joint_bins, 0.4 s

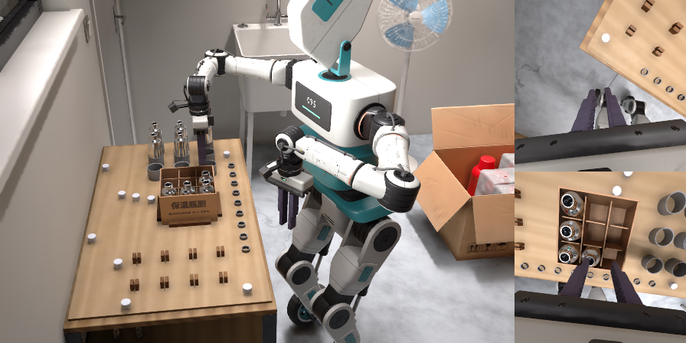R joints 91 52 -83 111 93 -96 79, 426 -228 194, 0 0 -100, -34 -94 0, 46. L joints 90 60 -80 125 96 -98 86, 363 239 206, 0 0 -100, 36 -93 0, 20. Torso joints 350. Base. Camera 1030 1347 1145, -39 -76 -51, -89 46 0

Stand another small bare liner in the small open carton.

123 173 134 128 126 125 82 92 128 128 128 128 128 128 128 39 128 128 128 128
